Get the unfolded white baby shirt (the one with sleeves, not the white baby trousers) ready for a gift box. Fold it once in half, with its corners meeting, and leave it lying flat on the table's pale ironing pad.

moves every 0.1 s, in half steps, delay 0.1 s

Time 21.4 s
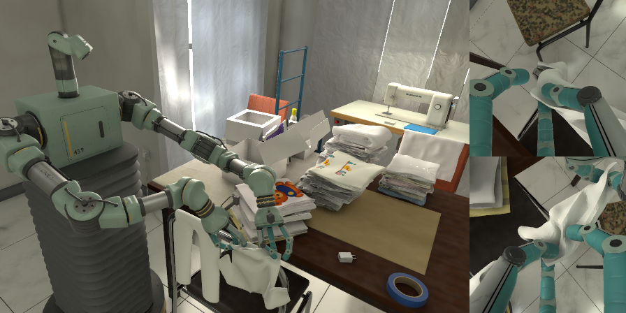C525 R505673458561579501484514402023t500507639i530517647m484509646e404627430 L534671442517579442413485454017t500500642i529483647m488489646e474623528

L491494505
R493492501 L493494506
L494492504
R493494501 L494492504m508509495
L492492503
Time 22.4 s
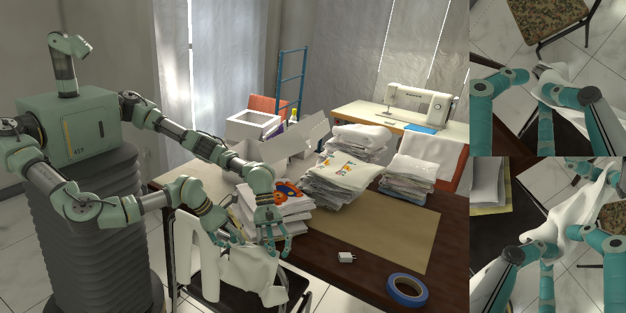C525 R504671459561579501484514402023t500507639i530517647m484508646e403626429 L534670444517579441412485454017t500501642i529483647m489490646e475623530

R498474490 L491472485
R498462486 L488460477
R497448483e507462485 L485448469
R497438481499500502500e509458489 L484438467
R497426483e508454488 L486424472
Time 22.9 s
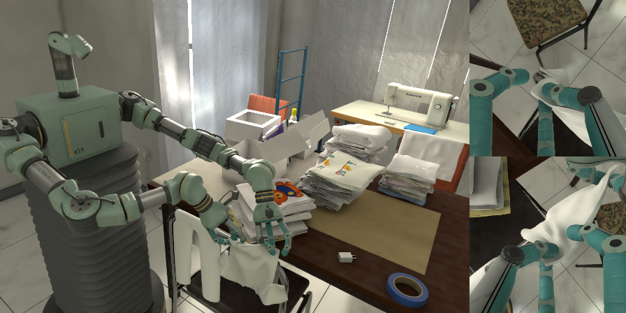C525 R504664456561579501484514402023t500507639i530517647m484506646e404621426 L532662438517579441412485454017t500501642i529483647m489490646e475618526

R498416486e509452491 L488414479503498499500
R495402491498498499500e511442490 L490400489
R495390498496498500500 L491388496504498500500
R493380501 L492380503504498500500
R494376504496498500500 L493376506504498500500
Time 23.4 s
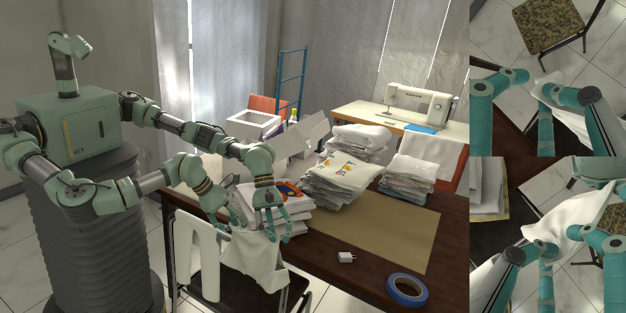C525 R504646454561580501484513402023t500507639i530517647m484506646e405608424 L531645435518580443413486453017t500501642i529483647m489490646e476606524

R494376504496498500500 L495376506504496500500e492420474
R495378502496496500500 L495378506
R493388501496496500500 L493386506504498500500
R494398499 L493396506504498500500
R493420501 L491420505
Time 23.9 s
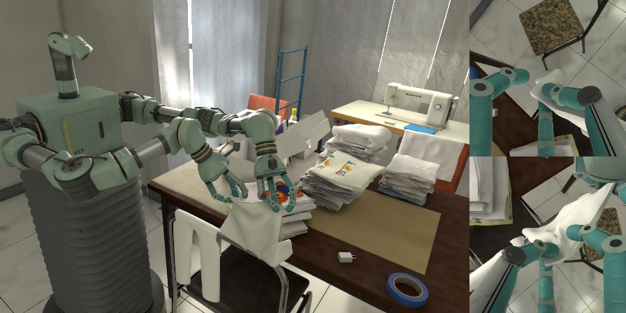C525 R503621454560580499486510401023t500507639i530517647m484506645e407592424 L531620436519582446414487451017t500501642i529483647m489490646e475589520

R495444502498500499500 L493444506503498499500
R496470500 L494470504
hold
hold
hold
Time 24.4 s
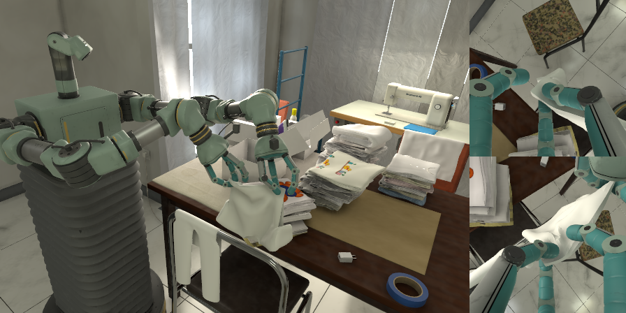C525 R503612454560580499487509401023t500507639i530517647m484506645e407588425 L531610437520583447414488450017t500501642i529483647m489490646e473582517

hold
hold
hold
L493500506
L490500507
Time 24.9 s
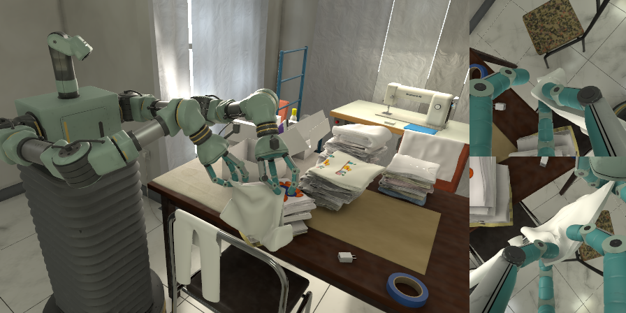C525 R503612454561580499487509401023t500507639i530517647m484506645e407588425 L531610437520583447414488450017t500501642i529483647m489490646e473582518

hold
hold
L494498504
hold
hold
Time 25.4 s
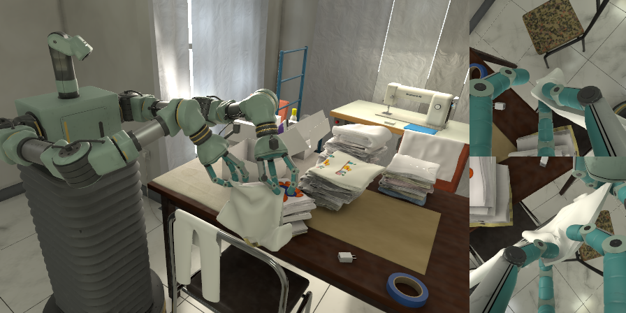C525 R503612454561580499487509401023t500507639i530517647m484506645e407588425 L531611437520583447414488450017t500501642i529483647m489490646e474583519

hold
hold
hold
hold
hold
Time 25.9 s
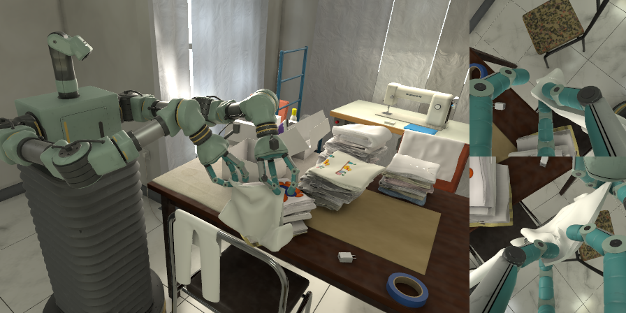C525 R503612454560580499487509401023t500507639i530517647m484506645e407588425 L531611437520583447414488450017t500501642i529483647m489490646e474583519

hold
hold
hold
hold
hold
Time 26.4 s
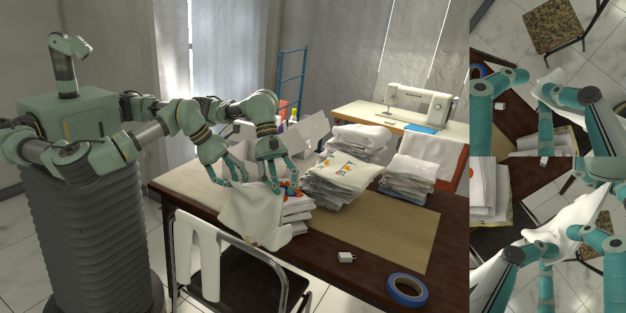C525 R503612454561580499487509401023t500507638i530517647m484506645e407588425 L531611437520583447414488450017t500501642i529483647m489490646e474583519

hold
hold
hold
hold
hold
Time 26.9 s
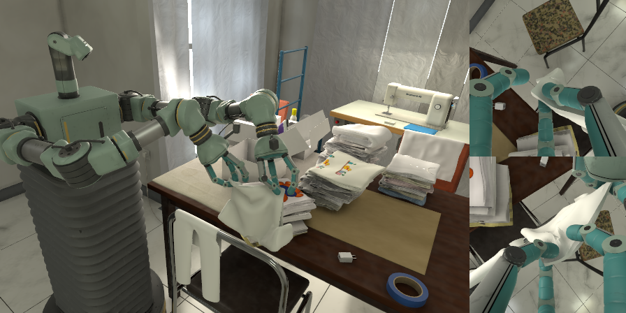C525 R503612454561580499487509401023t500507639i530517647m484506645e407588425 L531611437520583447414488450017t500501642i529483647m489490646e474583519

hold
hold
Re500492500
Re500480500
Re496466498
Re491458496
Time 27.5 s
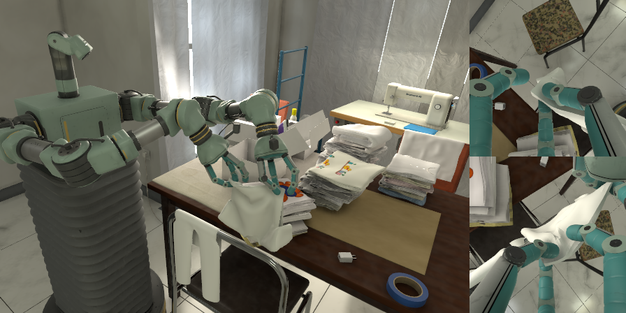C525 R503612454561580499487508401023t500507639i530517647m484506645e407584425 L531611437520583447414488450017t500501642i529483647m489490646e474583519

R496496500e490456498 L493498501
R495494502500498500500e495458502 L493494506500498500500
R493496510498496499500 L493496516500496500500
R491494525496490498500 L492496538501492503500
R489492543494484495500 L491494564502486505500
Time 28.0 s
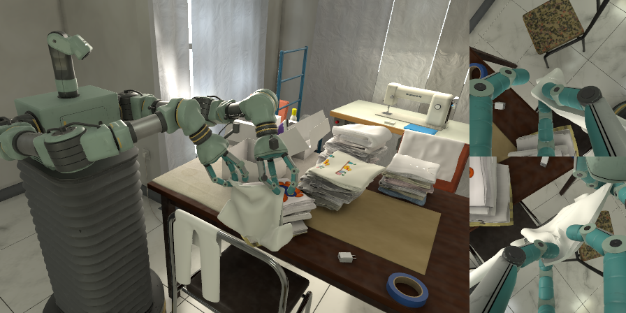C525 R503612455561579499488508401023t500507638i530517647m484506645e405577424 L531611438520583448415488449017t500501642i529483647m489490646e476584522

R485490561492478494500 L490492590503478508500
R481488575489472491500 L490490610503474508500e538530596
R481488581487470490500 L489490620504470511500e532524600
R480488583487468490500 L489490622504470511500
R480488583487468490500 L489488622506468511500
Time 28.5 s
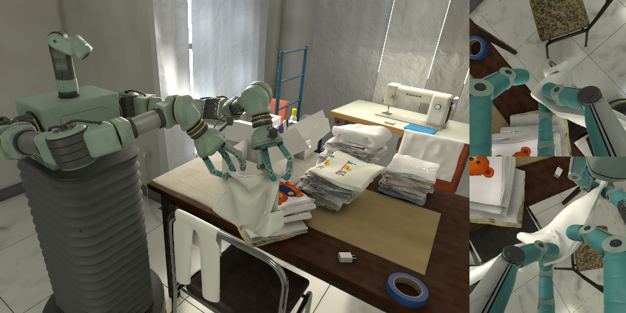C525 R500610469565576504506501400023t500507638i530517647m484506645e406576426 L530610459524585453426485435017t500501642i529483647m489489646e484590544

R479488585487468490500 L489490622506470511500
R479488585487468490500 L490490625506470511500
R479486585486468492500 L490488625504470511500
R480486583487466490500 L490490625504468511500
R479488585487466490500 L488490624505468513500
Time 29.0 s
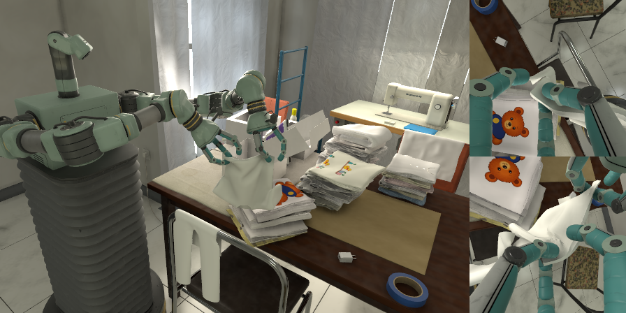C525 R497608488568572513529489405023t500507638i530517647m484506645e409575431 L528608486527588462444482419017t500501642i529483647m489490646e486589566

R478492582490466489500 L484494622505468513500e491500582
R476498581490466489500 L477496619503468512500
R474504576492466490500 L469504618504466511500
R472508575492464488500 L463506615502466510500
R472512575495462487500 L457512614501464512500
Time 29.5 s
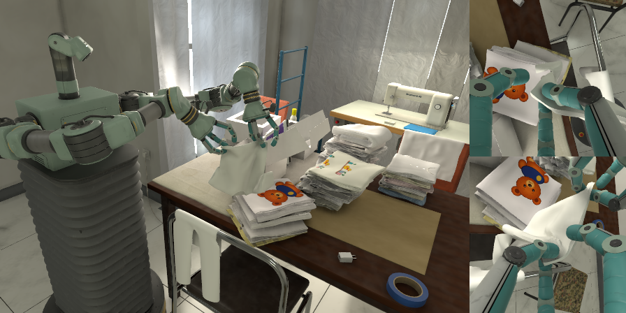C525 R492608507569568526553478418023t500507638i530517647m484505645e412579435 L524608515528592472470480407017t500501642i529483647m489490646e483590586

R471516573495462487500 L454514615501464512500
R471516573495462487500 L452516615501464512500
R471516573495462487500 L452516615501464512500
R472518571495462487500 L452516615501464512500
R474518572497462488500 L452516615501464512500
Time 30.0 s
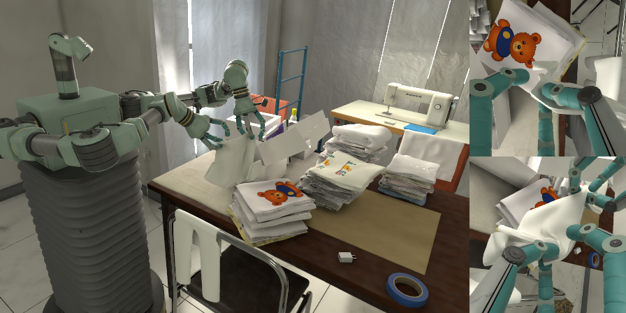C525 R487611522566563541569470435023t500507638i530517647m484505645e414586438 L516612537527594478494479402017t500501642i529483647m489490646e474592607

R472520571497462488500 L453516613501466512500
R472520571496462489500 L452518610501466512500
R471526564498466490500 L453526599500468509500
R472538557499470493500 L454536587501472507500
R471552544502476495500 L455552570500476504500e431492570
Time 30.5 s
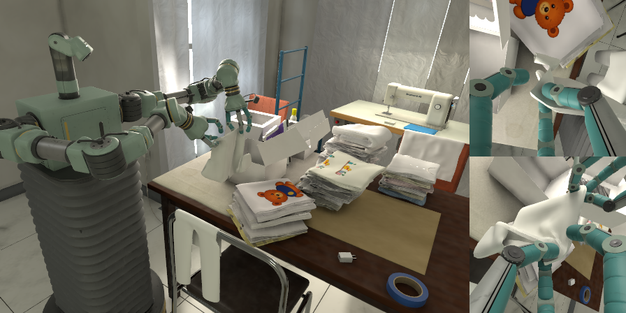C525 R482616537558560556582462456023t500507639i530517647m484505645e417595443 L506617561525596485520480404017t500501642i529483647m489490646e461593626

R471566535505480498500 L456564554500480504500e432488563
R471574526506482501500 L457574542499482502500e431484556
R470582522507484503500 L456580535499486502500e435482547
R469582521507486503500 L456580535499488502500e438482544
R467580525508490506500 L453578536497490501500
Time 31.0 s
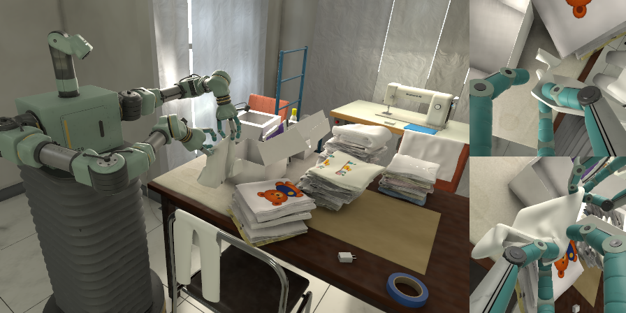C525 R477632545549557566587463467023t500507639i530517647m484505645e416610444 L498632572525596489534481408017t500501642i529483647m489490646e446590638

R460576530507492508500 L451576539494494499500
R453572536508494510500 L446572541490496498500
R446568541508496510500 L444568547486500498500
R443564544509498513500 L439566547484502497500
R440564545509500515500 L439564547484504497500
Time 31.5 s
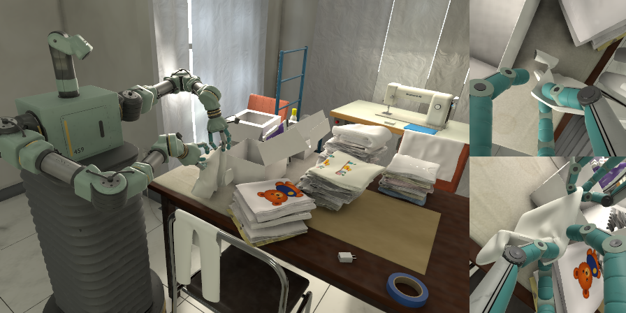C525 R468648552542556572591471470023t500507639i530517647m484505645e413625447 L487649581525595484537475411017t500501642i529483647m489490646e428584647

R441562543510500516500 L439564547484506497500e407496530
R443564544510500516500 L441564548484506497500
R443564544510500516500 L440566550484506497500
R442562546510500516500 L440566550484504497500
R440562545509500515500 L440566550484504497500
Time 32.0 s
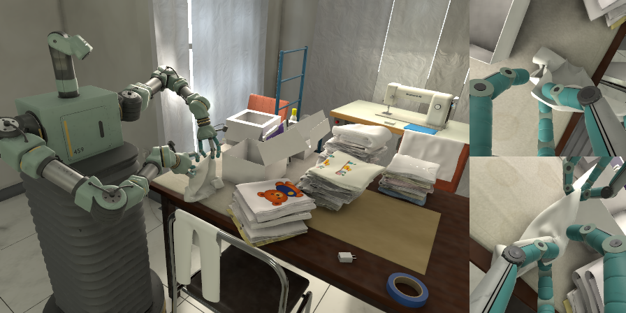C525 R454664563535555576594485468023t500507639i530517647m484505645e408640453 L474665592527592471533463413017t500501642i529483647m489490646e409584653

R440562545510500516500 L443564549484504497500e430518510
R440564545510500516500 L443564549484506497500e435520508
R443562544511500514500 L443564549484506497500
R444560545509500513500 L443562549484504497500
R448554542506500511500 L447556544487504499500
